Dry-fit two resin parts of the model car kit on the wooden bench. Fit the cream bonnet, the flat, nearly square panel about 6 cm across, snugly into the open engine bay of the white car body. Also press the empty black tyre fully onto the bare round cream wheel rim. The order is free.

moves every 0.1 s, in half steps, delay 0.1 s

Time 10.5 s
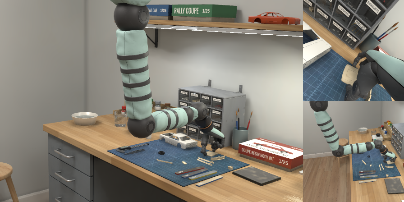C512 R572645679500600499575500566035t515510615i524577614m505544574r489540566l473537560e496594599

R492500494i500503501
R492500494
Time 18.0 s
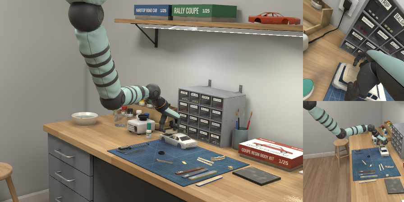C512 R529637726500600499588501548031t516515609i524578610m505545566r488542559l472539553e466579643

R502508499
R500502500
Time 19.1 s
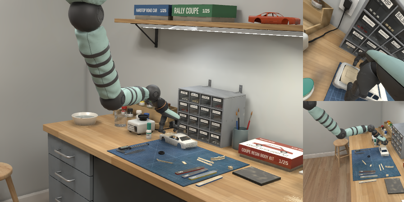C512 R529636726500600500588500548033t516514611i524579612m505544567r488542559l472539554e466579643

R508462485i500502503m500500505r500499505l500499504
R518474469m500500504r500499503l500499503
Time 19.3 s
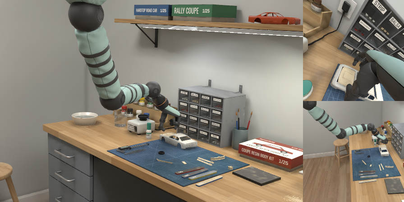C512 R529632725500600500587500548037t515511614i524583616m505544570r489541563l473538557e466579643

R523488459r500499502
R516496470
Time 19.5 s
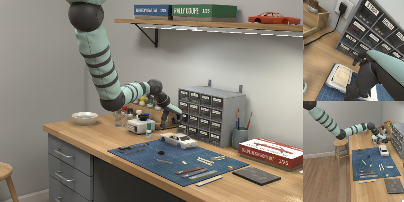C512 R531629722500600500587500548037t515510615i524582616m505544573r489540565l473538559e467580641

Rm500500501l500500501
hold
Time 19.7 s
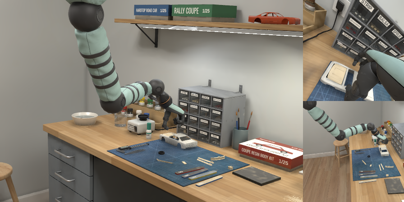C512 R533629719500600500588500548037t515510615i524582616m505544574r489540566l473538559e467581639

hold
hold
R486496454500490500500t500504495i500496495
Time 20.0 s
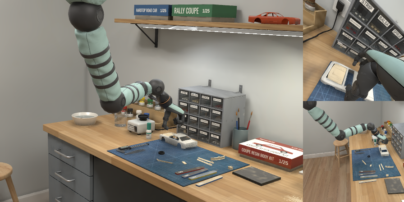C512 R533629719500600500588500548037t515510615i524582616m505544574r489540566l473538560e467581639

R474494409500480500500t500505494i500495494
R467500386500476500500t500505495i500495495
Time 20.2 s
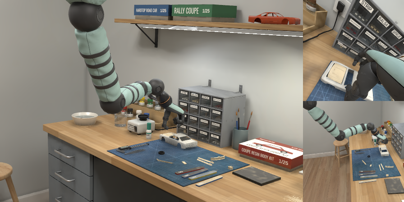C512 R532628716500600500586500551036t515511614i524581615m505544574r489540566l473538560e466583636

R472496397502474499500t500505498i500496498
R476500407500478500500t500501500i500499500
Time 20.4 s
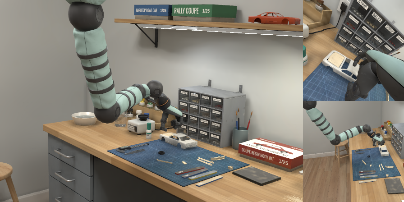C512 R528628704500600500581500559030t515515609i524577610m505544574r489540566l473538560e462589623

R479502423498482501500t500505499i500495499m500500498r500500498l500500498
R481502435500482500500t500502499i500499499m500500501r500500501l500500499
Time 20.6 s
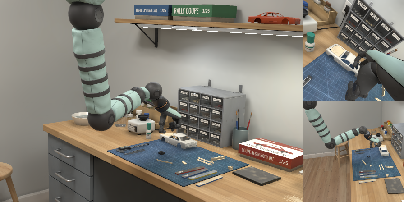C512 R525628693500600500576500565027t516517609i523575610m505544574r489540566l473538560e458593611

R482518436500484500500t500504499i500497499m500500499r500500499
R482536439500486500500t500499500i500501500m500500501r500500501l500500501
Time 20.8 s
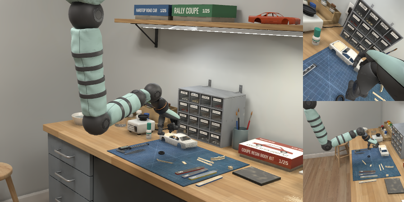C512 R524628686501600500571500570024t516520608i523573609m505544573r489540565l473538558e454594603

R483540449501488502500t500499500
R486542465501490502500
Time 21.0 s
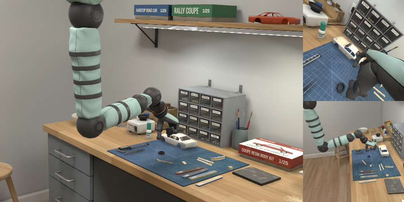C512 R522632679501600500567500574023t516520608i523573609m505544574r489540565l473538559e450595597

R493540482
R499526496500498500500
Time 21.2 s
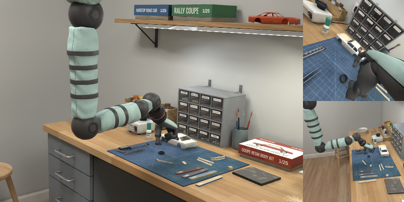C512 R520636674500600500565500576024t515519608i523574609m505544574r489540566l473538559e447595594

hold
R501502502
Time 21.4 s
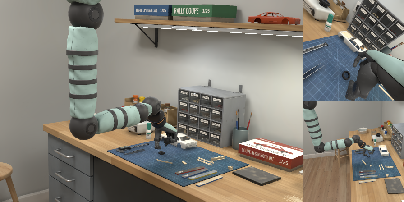C512 R520640674500600500564500577024t515519608i523574609m505544574r489540566l473538559e446595593

hold
R500500500
hold
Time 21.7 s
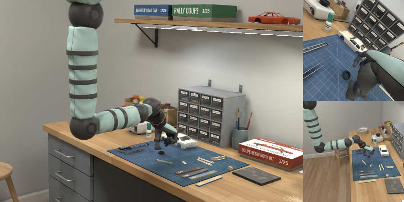C512 R520640674500600500564500577024t515519608i523574609m505544574r489540566l473538559e446595593

R500502500
R494518505
R489534509
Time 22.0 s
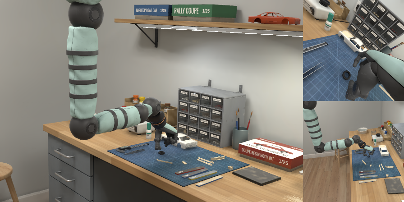C512 R520640674500600500564500577024t515519608i523574609m505544574r489540566l473538559e446595593

R490536506
R497526503
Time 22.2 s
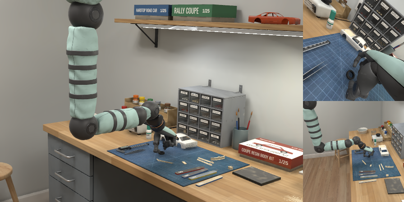C512 R518645675500600500564500577024t515519608i523574609m505544574r489540566l473538559e446595593

R500514500
hold
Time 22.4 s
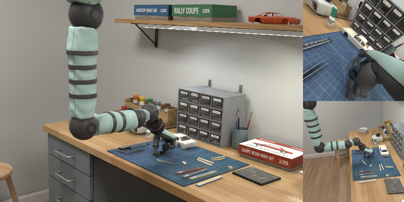C512 R518647675500600500564500577024t515519608i523573609m505544574r489540566l473538559e446595593

R499504498t500500501i500500501
Rt500502501
Rt500506501i500496501
Rt500509501i499493501
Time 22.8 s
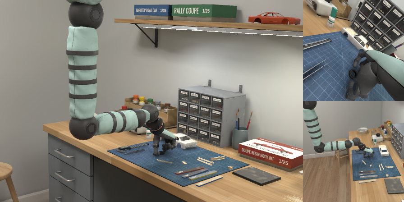C512 R518647675500600500564500577024t515519608i523573609m505544574r489540566l473538559e446595593

Rt500511500i499490500
Ri499490500
